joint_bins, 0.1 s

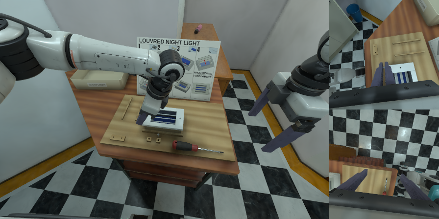R joints 120 63 -113 118 -77 87 -33, 390 -284 959, 0 0 -100, -100 8 0, 123. L joints 101 13 -106 93 -87 100 -16, 440 118 905, 2 42 -91, 100 -7 -1, 8. Torso joints 332. Base. Head 4 48. Camera 149 5 1299, 67 4 -74, 6 -100 0

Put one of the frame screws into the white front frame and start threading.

128 128 128 128 128 128 128 245 126 125 125 107 143 130 154 0 128 128 128 128 128 128
